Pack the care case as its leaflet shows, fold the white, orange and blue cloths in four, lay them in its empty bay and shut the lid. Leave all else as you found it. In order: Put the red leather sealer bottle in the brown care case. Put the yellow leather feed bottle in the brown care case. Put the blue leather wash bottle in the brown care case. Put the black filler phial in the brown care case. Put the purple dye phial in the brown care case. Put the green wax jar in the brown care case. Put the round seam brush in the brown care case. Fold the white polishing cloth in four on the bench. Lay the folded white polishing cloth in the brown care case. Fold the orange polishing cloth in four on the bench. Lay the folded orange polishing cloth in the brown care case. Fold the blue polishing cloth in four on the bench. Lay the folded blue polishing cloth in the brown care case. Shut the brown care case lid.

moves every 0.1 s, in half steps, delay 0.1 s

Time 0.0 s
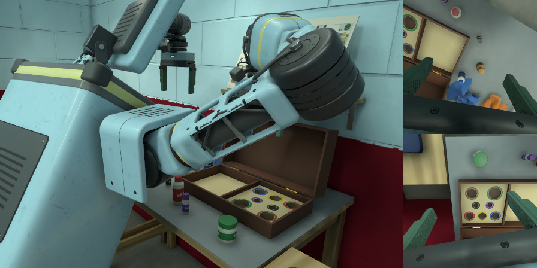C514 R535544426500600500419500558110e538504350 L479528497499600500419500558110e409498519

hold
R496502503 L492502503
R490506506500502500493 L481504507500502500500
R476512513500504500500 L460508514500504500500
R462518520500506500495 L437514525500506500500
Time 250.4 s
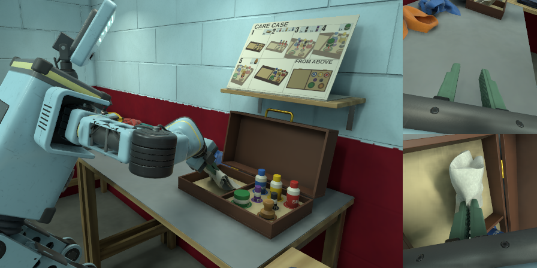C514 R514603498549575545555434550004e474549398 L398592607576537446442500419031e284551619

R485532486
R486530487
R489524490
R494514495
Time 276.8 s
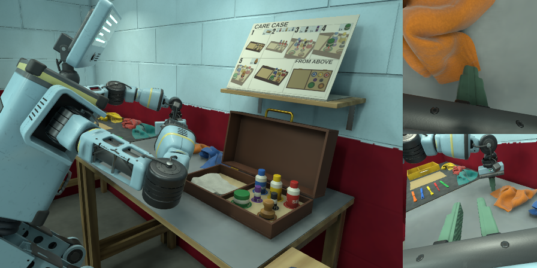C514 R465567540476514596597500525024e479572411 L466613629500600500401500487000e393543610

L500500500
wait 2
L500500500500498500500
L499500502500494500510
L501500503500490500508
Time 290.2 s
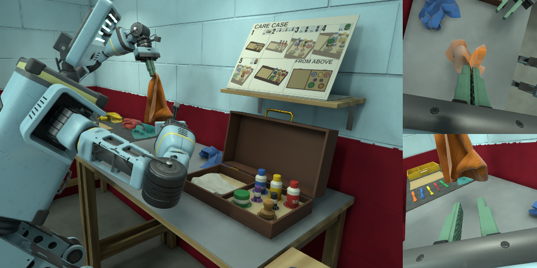C514 R465567540476514596597500525024e479572411 L444521589530591470429500430002e360506618

hold
hold
hold
hold
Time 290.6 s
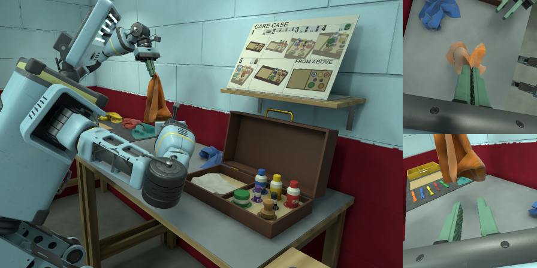C514 R465567540476514596597500525024e479572411 L444521589530591470429500430002e360506618

hold
hold
hold
hold
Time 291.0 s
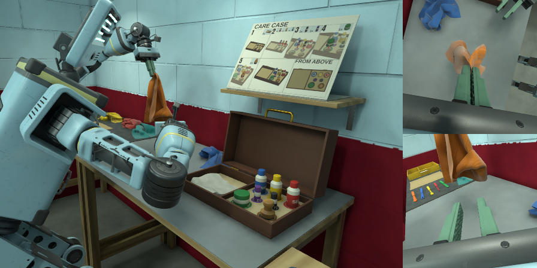C514 R465567540476514596597500525024e479572411 L444521589530591470429500430002e360506618

R497498507500498500503
R490498517500494500507
R479496530500490500500 L500500500
R471494542500486500504
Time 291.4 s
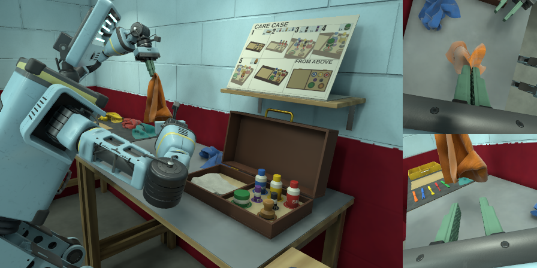C514 R463567543473514595596500528031e480574416 L444521589530591470429500430002e360506618

R466492548500484500500
R465492550500484500504
R466492548500484500500
R468492544500484500500
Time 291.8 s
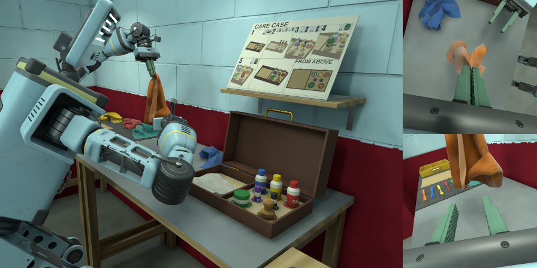C514 R456565553462514591592500539039e484578430 L444521589530591470429500430002e360506618

R476494533500488500500
R485498522500492500500
hold
R499498502
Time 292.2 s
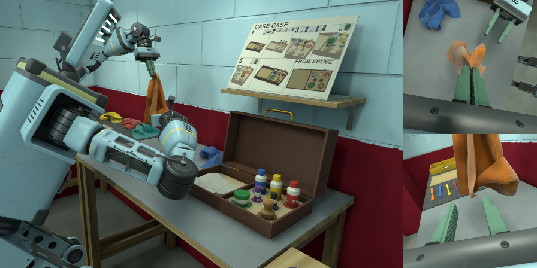C514 R451564559454514588589500546039e484580438 L444521589530591470429500430002e360506618

hold
R500500500
hold
hold
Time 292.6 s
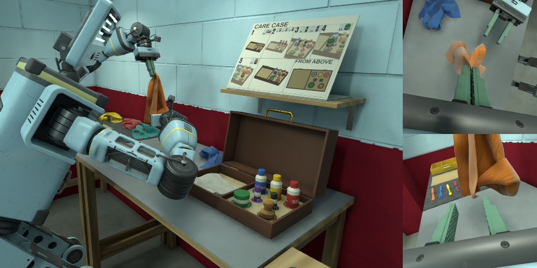C514 R451564559454514588589500546039e485580438 L444521589530591470429500430002e360506618

hold
hold
R497502505
R496504513
R490506526
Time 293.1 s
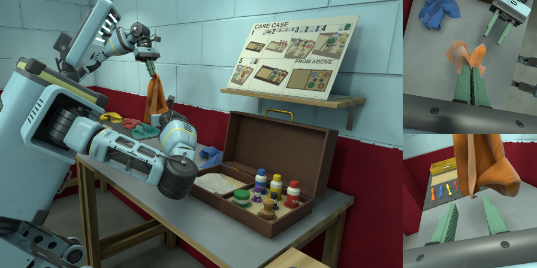C514 R450565561454514588589500546039e485580439 L444521589530591470429500430002e360506618

R485510535e506496534
R483510541
R484510543
R483508541
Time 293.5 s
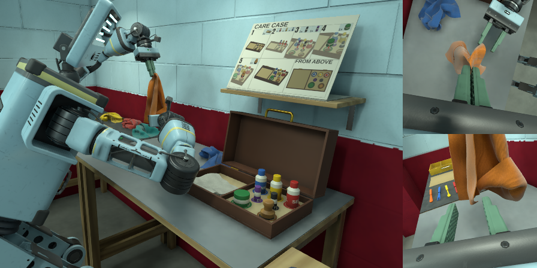C514 R447567569454514588589500546039e485580447 L444521589530591470429500430002e360506618

R482506538
R486504529
R491504518
hold
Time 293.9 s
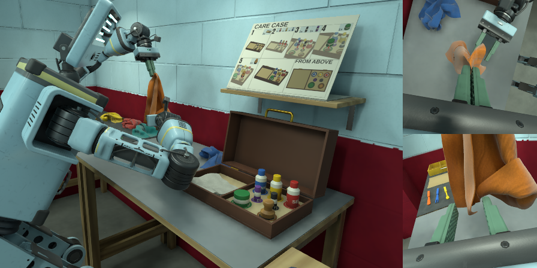C514 R444568575454514588589500546039e485580454 L444521589530591470429500430002e360506618

hold
hold
R500500500500500500491
hold
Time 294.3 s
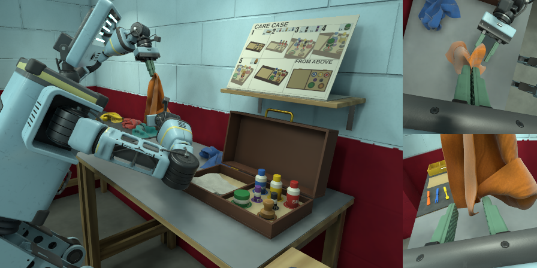C514 R444568575454514588589500546035e485580454 L444521589530591470429500430002e360506618

R500500500500500500491
R500500500500500500491
R500500500500500500491
R500500500500500500491
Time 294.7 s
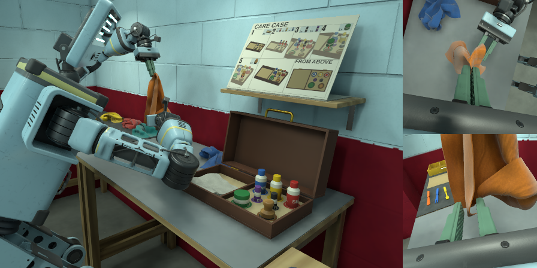C514 R444568575454514588589500546017e485580454 L444521589530591470429500430002e360506618

R500500500500500500493
R500500500500500500495
hold
R500500500500500500497
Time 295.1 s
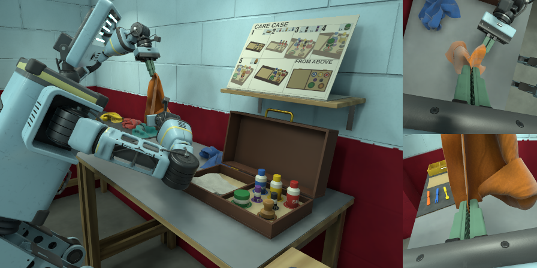C514 R444568575454514588589500546003e485580454 L444521589530591470429500430002e360506618

hold
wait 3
R501498498496500498500 L498502499
R502494496493500497500 L496504500
R502488492489498495500 L491506500502502501500
